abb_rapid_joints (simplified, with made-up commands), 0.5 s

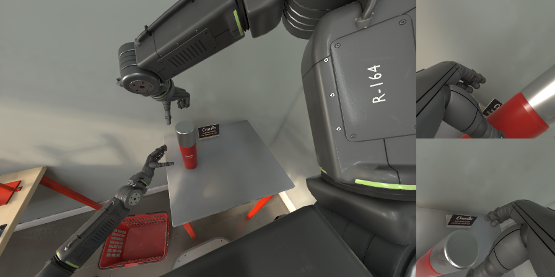R joints 138 8 -129 102 102 -77 122, 507 -58 353, 0 0 -100, 71 -70 0, 81, tips 12 -9 104, 20 89 104, 5 89 106, -8 34 52, -18 33 46. L joints 20 36 -53 99 60 8 68, 505 17 147, 15 -99 0, -99 -15 0, 81, tips 12 10 103, 18 -89 104, 4 -89 105, -10 -89 103, -23 -85 87. Torso joints 755. Base. Camera 126 -25 643, 62 -23 -75, -35 -94 0
T_ROB_R: MoveAbsJ [137.8,8.0,-128.6,101.5,101.6,-77.5,121.5], v10, fine, tool0;
T_ROB_R: g_MoveTo 80.6;
T_ROB_R: Set_thumb [11.7,-9.3,103.5];
T_ROB_R: Set_index [20.4,88.9,104.4];
T_ROB_R: Set_middle [5.3,88.9,105.6];
T_ROB_R: Set_ring [-8.0,33.9,52.5];
T_ROB_R: Set_little [-18.2,33.2,46.5];
T_ROB_L: MoveAbsJ [20.0,36.5,-53.5,99.0,60.0,7.6,67.8], v10, fine, tool0;
T_ROB_L: g_MoveTo 80.6;
T_ROB_L: Set_thumb [12.3,10.4,103.3];
T_ROB_L: Set_index [18.3,-88.7,104.4];
T_ROB_L: Set_middle [3.6,-89.1,105.3];
T_ROB_L: Set_ring [-10.4,-89.4,102.7];
T_ROB_L: Set_little [-23.1,-85.5,87.0];
Set_torso [755.2];
Set_base [0.0,0.0,0.0];

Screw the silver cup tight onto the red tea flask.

T_ROB_R: MoveAbsJ [138.4,7.7,-128.6,101.3,102.5,-77.5,121.0], v10, fine, tool0;
T_ROB_R: Set_thumb [12.6,-10.8,103.7];
T_ROB_R: Set_index [20.3,88.8,104.5];
T_ROB_R: Set_middle [6.0,89.1,105.6];
T_ROB_R: Set_ring [-8.0,33.9,54.5];
T_ROB_R: Set_little [-18.1,33.0,48.4];
T_ROB_L: MoveAbsJ [20.6,37.8,-54.5,99.3,60.1,8.6,68.8], v20, fine, tool0;
T_ROB_L: Set_thumb [12.4,10.7,103.4];
T_ROB_L: Set_index [17.5,-89.1,104.6];
T_ROB_L: Set_middle [3.6,-89.6,105.0];
T_ROB_L: Set_ring [-10.4,-90.4,101.7];
T_ROB_L: Set_little [-23.6,-87.9,85.4];
Set_torso [754.3];
